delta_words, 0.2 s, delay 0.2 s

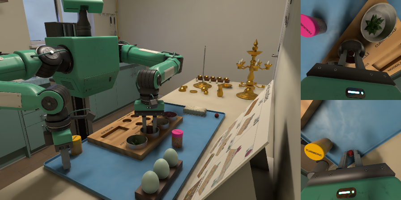R -268 378 530, 0 100 0, 49 0 -87, 20. L -8 366 714, 0 100 0, -100 0 1, 25. Camera 401, 0 32 95, 100 1 0

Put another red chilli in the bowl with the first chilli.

R right 20 up 44 away 13 close 5 L right 3 up 34 away 1 tipaway 0
